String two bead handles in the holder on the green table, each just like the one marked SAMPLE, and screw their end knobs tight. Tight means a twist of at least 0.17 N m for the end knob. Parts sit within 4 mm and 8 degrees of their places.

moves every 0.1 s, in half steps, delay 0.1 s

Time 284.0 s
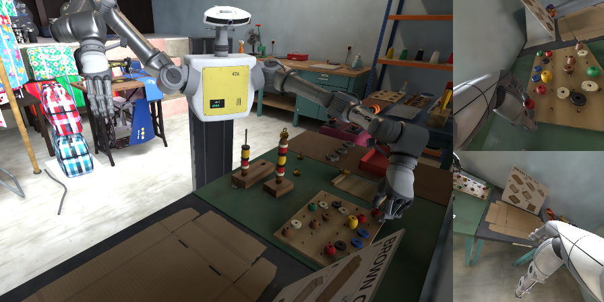C526 R417555436500600500535500406104t509490633i525612635m507613635r489613631e379483538 L608619398478597505522500598011t517469622i518430623m507453575r489456567e618573507

L484426510500508500500
L475410515500510500500t500493499m500500497r500499497
L462400519500512500500t500493498m500500497e509450500
L455400525500514500500
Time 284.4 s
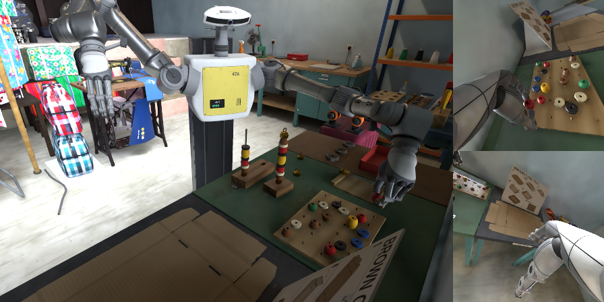C526 R417555436500600500535500406104t509490633i525612635m507613635r489613631e379483538 L605604400479597506527500596010t517468623i518430623m507453571r489456563e620567507

L447402528500514500500t500493498m500499498r500499498
L442406528502512501500
L437412530502512501500t500493498r499499499
L433414533501514503500t500493498m500499499r499498499
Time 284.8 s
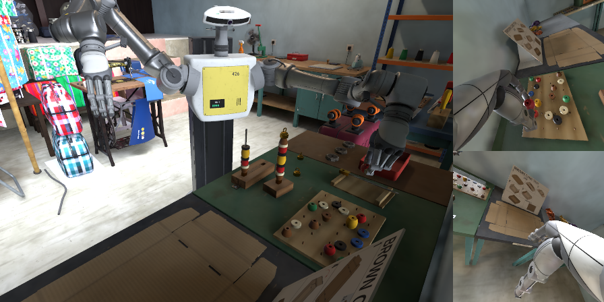C526 R417555436500600500535500406104t509490633i525612635m507613635r489613631e379483538 L596587404480598508535500594011t517468622i518430623m507453569r489455561e622558508

L429420537501514503500t500493498
L426422540502514501500t500493498r500499500
L421430540500514500500t500493498
L416436542499514502500t500493498e490468489
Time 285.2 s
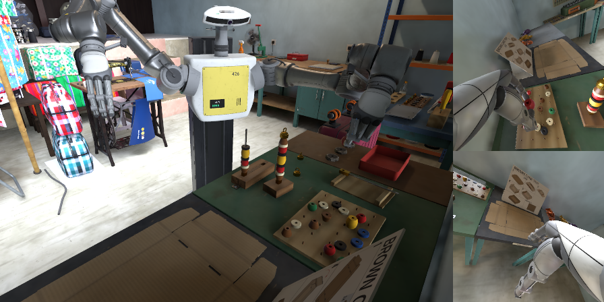C526 R417555436500600500535500406104t509490633i525612635m507613635r489613631e379483538 L582570411480598510543500590011t517468622i518430623m507451568r488453560e622551508

L410448544502512501500t500493498e490472493
L407456546502512501500t500493498
L402470546502514501500t500493498
L402480548501514503500t500493498
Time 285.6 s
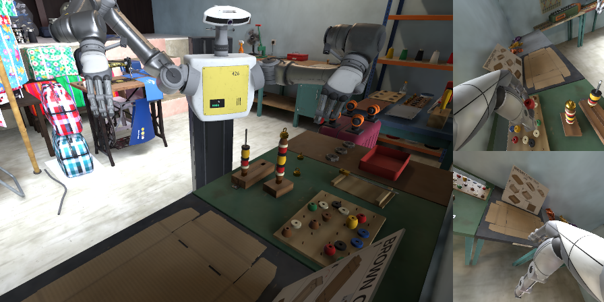C526 R417555436500600500535500406104t509490633i525612635m507613635r489613631e379483538 L562557420482598512552499585011t517468622i518430623m507451568r489453560e620545507

L402498548501514503500t500493498
L403514549499514502500t499493498
L406532548500512500500t499493498
L413544547502512501500t499493498
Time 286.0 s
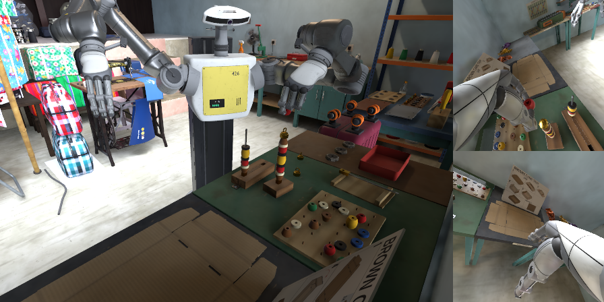C526 R417555436500600500535500406104t509490633i525612635m507613635r489613631e379483538 L544555428483598513559499581011t517468622i518430623m507451568r489453560e617546503

L426550544501512503500t499493498
L439548540501510503500t499493498
L459538529501508503500t499493498
L477524520t499493498
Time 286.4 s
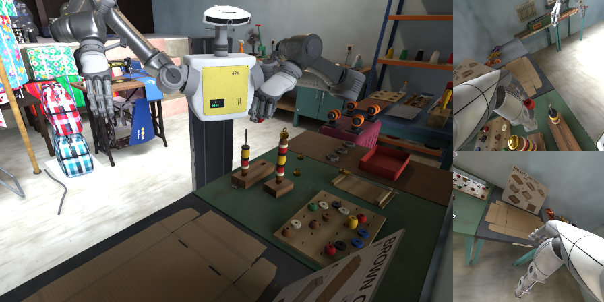C526 R416555435500600500535500406104t509490633i525612635m507613635r489613631e379483538 L527565437484598515566500575011t517468622i518430623m507451568r489453560e614552501

L490510511500502500500t499493498
L497502505t499493498
Lt499493498
Lt499493498
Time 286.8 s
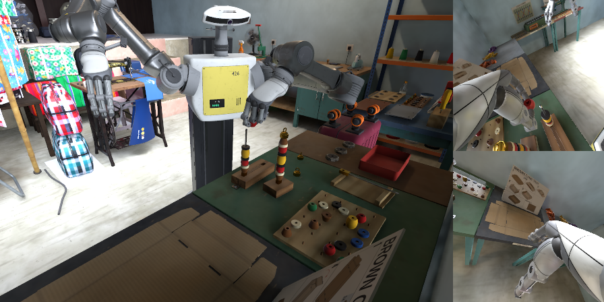C526 R417555436500600500535500406104t509490633i525612635m507613635r489613631e379483538 L522569441484597516568499574011t517468622i518430623m507451568r489453560e613554500

Lt499493498
Lt499493498
Lt499493498
Lt499493498
L500498504t499493498
L496500509t499493498
L490500515t499493498
L483504521t499493498
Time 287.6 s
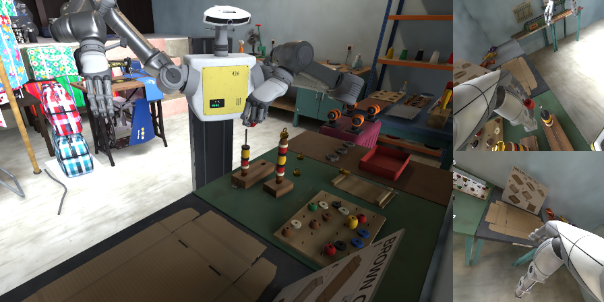C526 R417555436500600500535500406104t509490633i525612635m507613635r489613631e379483538 L521569441484597516568499574011t517468622i518430623m507451568r489453560e613554500

L481508522t499493498
L488512516t499493498
L496510509t499493498
L501506503t499493498
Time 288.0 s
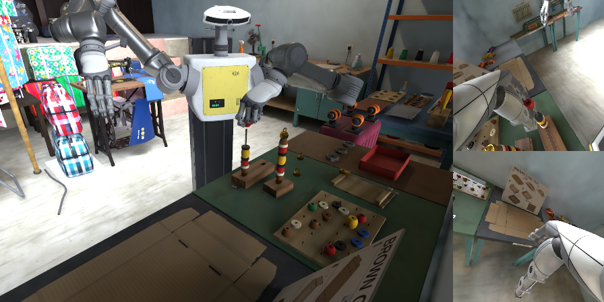C526 R416555436500600500535500406104t509490633i525612635m507613635r489613631e379483538 L518571445484597516568499574011t517468622i518430623m507451568r489453560e613555500

Lt499493498
Lt499493498
Lt499493498
Lt499493498
Lt499493498
Lt499493498
L503500504t499493498
L503502504t499493498
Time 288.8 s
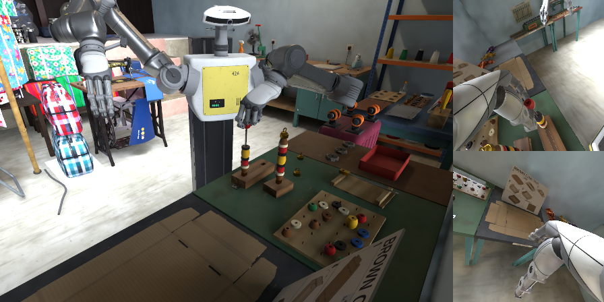C526 R417555436500600500535500406104t509490633i525612635m507613635r489613631e379483538 L518572445484597516568499574011t517468622i518430623m507451568r489453560e613556500

L501504503t498493498
L501508503t498493498
L500516504t498493498
L500526504t498493498
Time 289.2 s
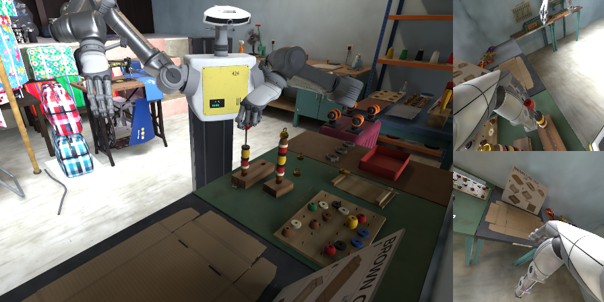C526 R417555436500600500535500406104t509490633i525612635m507613635r489613631e379483538 L518573445484597516568499574011t517468622i518430623m507451568r489453560e613557500

L501544503t498493498
L502560501t498493498
L501556503t498493498
L501540503t498493498
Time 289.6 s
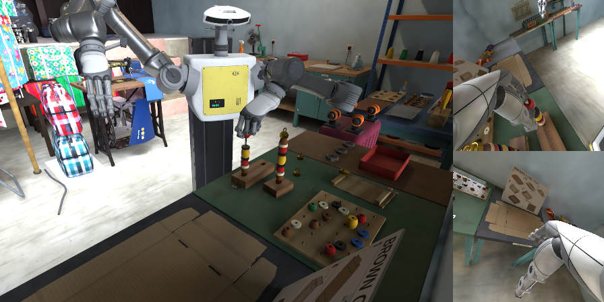C526 R417555436500600500535500406104t509490633i525612635m507613635r489613631e379483538 L518582445484597516568499574011t517468622i518430623m507451568r489453560e613563501

L501518503t498493498
Lt498493498
Lt498493498
Lt498493498
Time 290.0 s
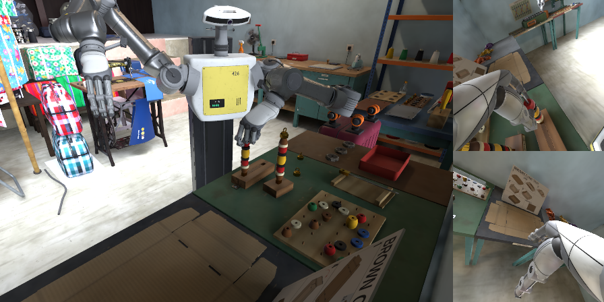C526 R417555436500600500535500406104t509490633i525612635m507613635r489613631e379483538 L518588445484597516568499574011t517468622i518430623m507451568r489453560e614566502

Lt499495498i501505498
Lt499498499i500502499
Lt500501500i500499500
hold
Lt500501500i500499500
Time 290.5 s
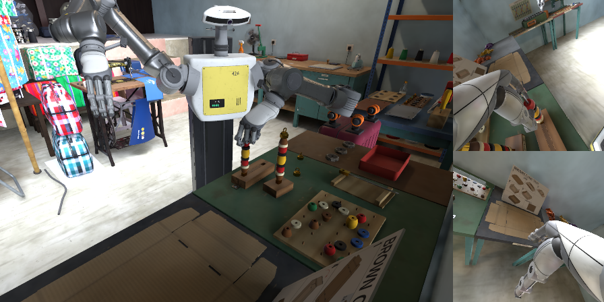C526 R417555436500600500535500406104t509490633i525612635m507613635r489613631e379483538 L518588445484597516568499574012t516469622i518430623m507451568r489453560e614566502

Lt500501500i500499500
Lt500503500i500497500
Lt499505500i499495500m500501504r500501503
Lm500502507r500503507
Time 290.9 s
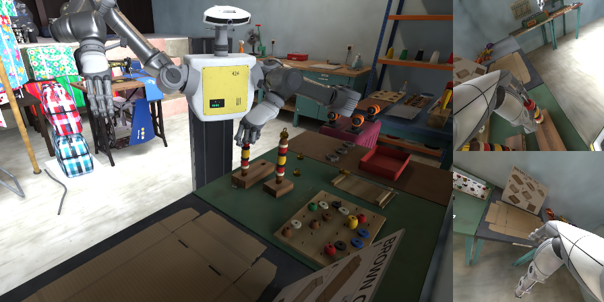C526 R417555436500600500535500406104t509490633i525612635m507613635r489613631e379483538 L518588445484597516568499574015t516471622i518428624m507451568r489453560e614566502

Lm500502508
L504498502m500501508r500502507
L512498494
L520498485m500499504r500500503
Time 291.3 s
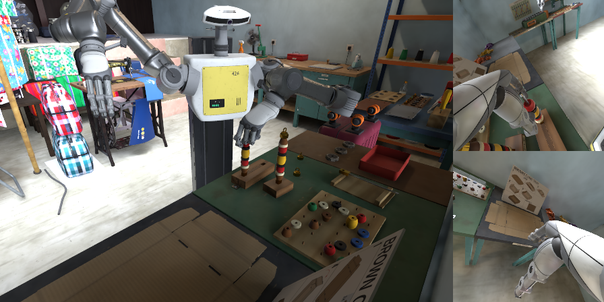C526 R417555436500600500535500406104t509490633i525612635m507613635r489613631e379483538 L518588445484597516568499574020t515475622i517423624m507454576r489456568e614566502

L526496477r500500502
L529490467
L526484446496496498500
L517480426495494496500
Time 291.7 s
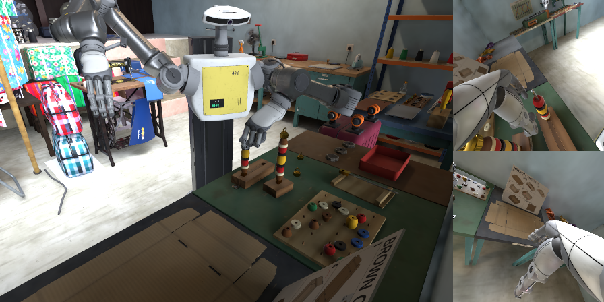C526 R417555436500600500535500406104t509490633i525612635m507613635r489613631e379483538 L523587440484597516568499573021t515475622i517423624m507453580r489457571e614565502

L510482405496494494500e457468464
L505486392496492494500
L508492386494492495500
L513498389492492494500
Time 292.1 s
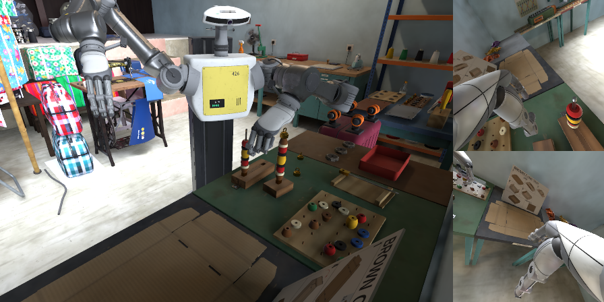C526 R417555436500600500535500406104t509490633i525612635m507613635r489613631e379483538 L526584421486598514565498576021t515475622i517423624m507453580r489457571e606559495

L527504393492490494500
L543512401493490492500
L566522423493490492500
L584530449492492494500
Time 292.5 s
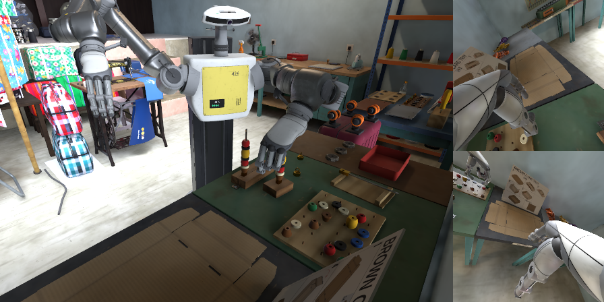C526 R417555436500600500535500406104t509490633i525612635m507613635r489613631e379483538 L531585398489599510560498580021t515475622i517423624m507453580r489457571e593556488

L599534483492492494500
L606538511492492494500e562526532
L603540536495492493500e580530547
L600540550496492494500e584530556
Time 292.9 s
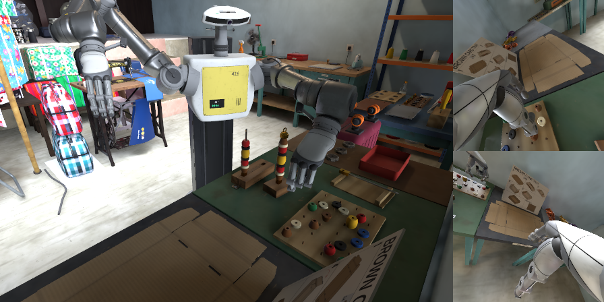C526 R417555435500600500535500406104t509490633i525612635m507613635r489613631e379483538 L547591391493600506556499583021t515475622i517423624m507453580r489457571e598559491

L593540556495492496500e582532561
L590544557495492496500
L581550552498492495500
L568550543498494495500
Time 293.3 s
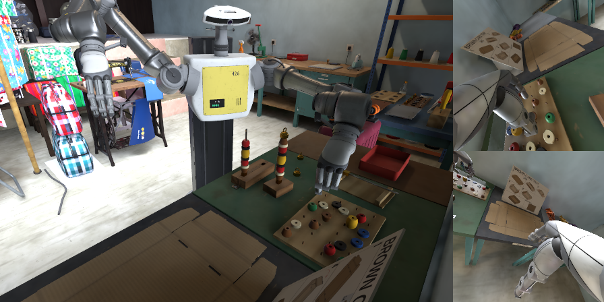C526 R417555436500600500535500406104t509490633i525612635m507613635r489613631e379483538 L569601402497600501551500586021t515475622i517423624m507453580r489457571e616565504

L544542528499496497500
L524532514498496499500
L510516503
L502504501
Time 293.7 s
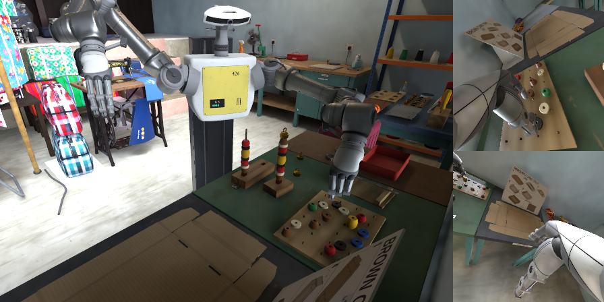C526 R417555436500600500535500406104t509490633i525612635m507613635r489613631e379483538 L579609408499600500548500588021t515475622i517423624m507453580r489457571e623571512

hold
hold
hold
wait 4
L495502506
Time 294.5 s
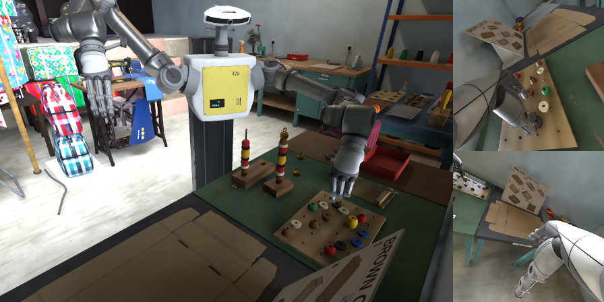C526 R417555436500600500535500406104t509490633i525612635m507613635r489613631e379483538 L580611408500600500547501588021t515475622i517423624m507453580r489457571e623571512

L486508511
L481524513
L481536513
L486540511
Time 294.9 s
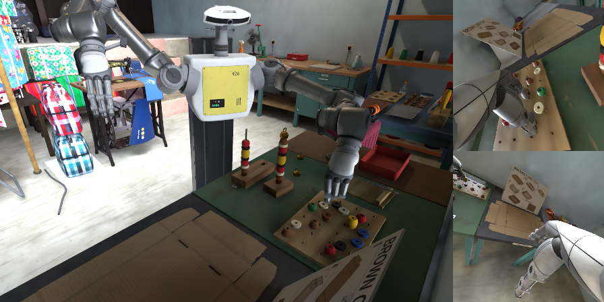C526 R417555436500600500535500406104t509490633i525612635m507613635r489613631e379483538 L577614409500600500547501588021t515475622i517423624m507453580r489457571e623573512

L495536506
L500530504
L501520503
L499510502
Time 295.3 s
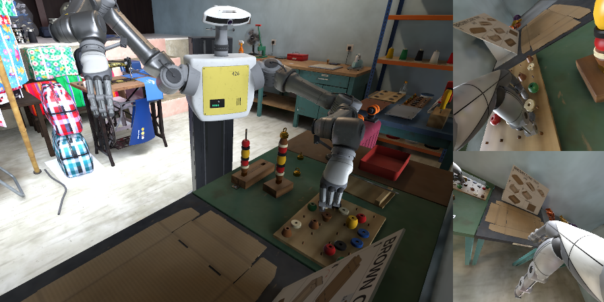C526 R417555436500600500535500406104t509490633i525612635m507613635r489613631e379483538 L576621410500600500547500588021t515475622i517423624m507453580r489457571e622578513

L501506503
hold
hold
Lt500497500i500503500
Lt501495500i501504500
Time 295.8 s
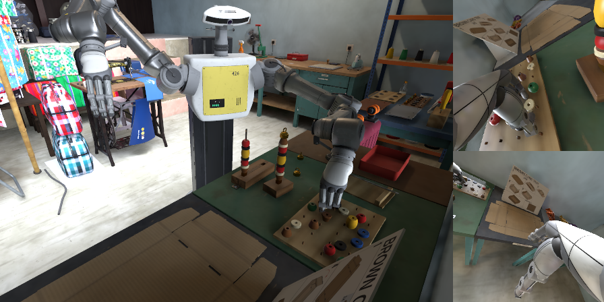C526 R417555436500600500535500406104t509490633i525612635m507613635r489613631e379483538 L576621410499600499547501588021t515475622i517424623m507453580r489457571e622578513

hold
Lt501496501i501504501
Lt501496501i500504501
Lt501496501
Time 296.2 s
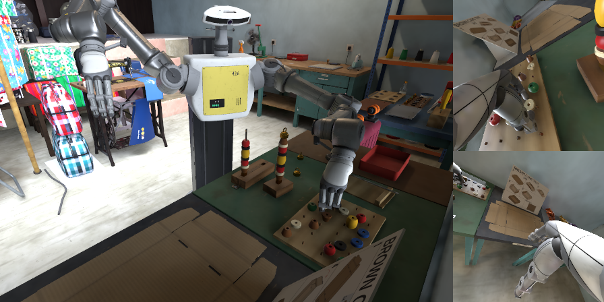C526 R417555436500600500535500406104t509490633i525612635m507613635r489613631e379483538 L576621410499600499547501588015t516471622i518427623m507453580r489457571e622578513

Lt501495500i500505500
Lt500498499i500502499m500500499r500500499
L501500503m500500498r500500498
L500488504m500500497r500500497
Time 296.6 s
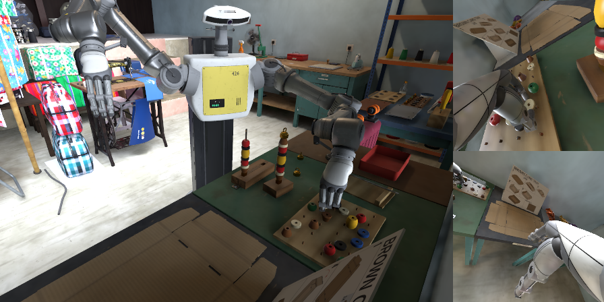C526 R416555436500600500535500406104t509490633i525612635m507613635r489613631e379483538 L576621410499600499547501588012t516469622i518429623m507453580r489457571e622578513

L500476504m500500497r500500497
L501470503
L496474500
L488480497
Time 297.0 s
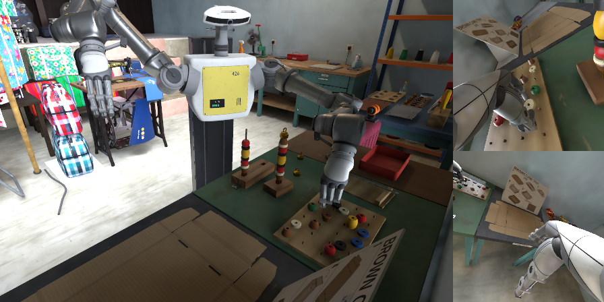C526 R417555436500600500535500406104t509490633i525612635m507613635r489613631e379483538 L576618410500600500547501588013t516469622i518429623m507453576r489456568e622576513

L476486491
L464490487e481488475
L462492486e478494476
L468494489e479498479
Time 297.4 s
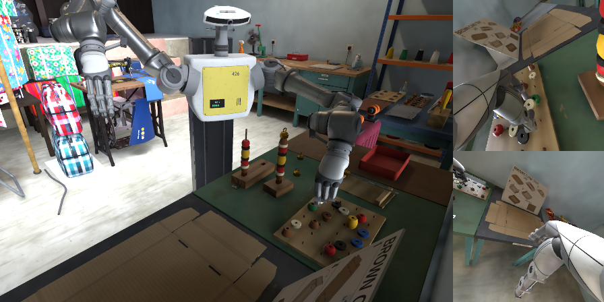C526 R417555436500600500535500406104t509490633i525612635m507613635r489613631e379483538 L570615408500600500547500588013t516469622i518429623m507453576r489457568e620574510

L478502494
L492508498498500499500
L499510502
L501510503
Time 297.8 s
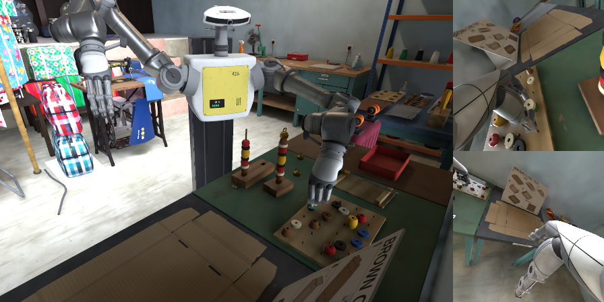C526 R417555436500600500535500406104t509490633i525612635m507613635r489613631e379483538 L566616406500600500547500588013t516469622i518429623m507453576r489457568e617574507

L501508503
hold
hold
hold
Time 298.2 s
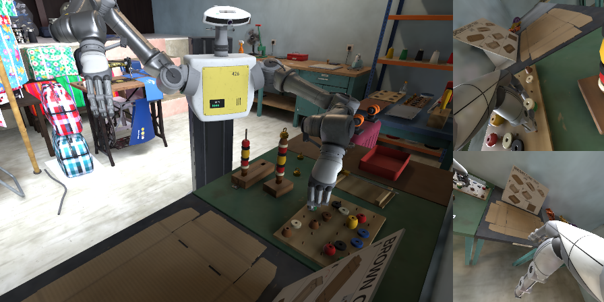C526 R417555436500600500535500406104t509490633i525612635m507613635r489613631e379483538 L566617406500600499547501588013t516469622i518429623m507453576r489457568e617576507

L501484503
L499466502
L493444501500498500500
L480430499
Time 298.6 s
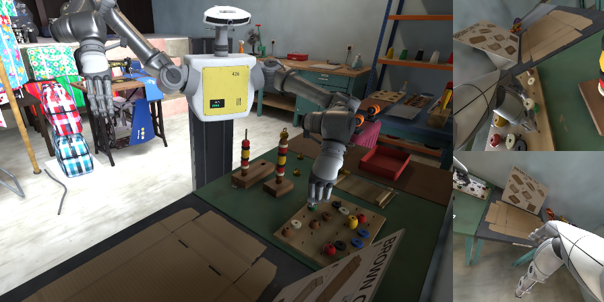C526 R417555436500600500535500406104t509490633i525612635m507613635r489613631e379483538 L566613406500600499547501588013t516469622i518429623m507453576r489457568e617574507

L459422498500496500500
L439420498500496500500
L424426501500496500500
L417430507500496500500
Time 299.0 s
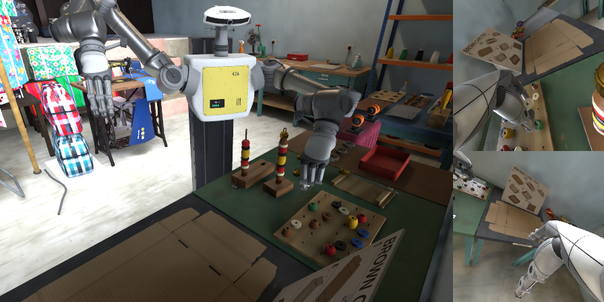C526 R417555436500600500535500406104t509490633i525612635m507613635r489613631e379483538 L556598405500600499544501590013t516469622i518428623m507453576r489457568e614567502

L415434519500494500500
L421434531
L428434548500496500500e480460482
L438436559502496501500
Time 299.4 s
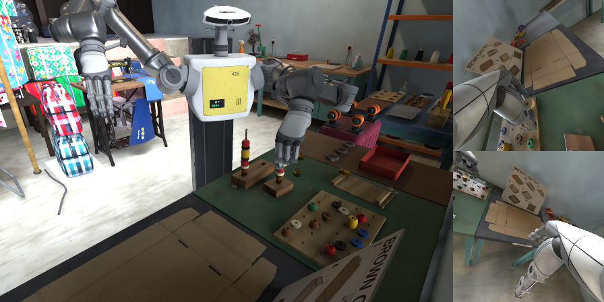C526 R417555435500600500535500406104t509490633i525612635m507613635r489613631e379483538 L541586408500600499541501591013t516469622i518428623m507453576r489457568e607560496

L452438572502496501500
L463442582502496501500
L476450593502496501500
L482460598502496501500
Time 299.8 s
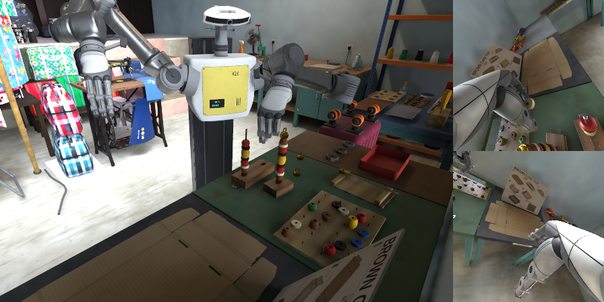C526 R417555436500600500535500406104t509490633i525612635m507613635r489613631e379483538 L529572424500600499538501592013t516469622i518428623m507453576r489457568e608553496

L485480588503496499500
L481496573503496499500
L479510548t499498500m500500499r500499499
L483514525t499498500
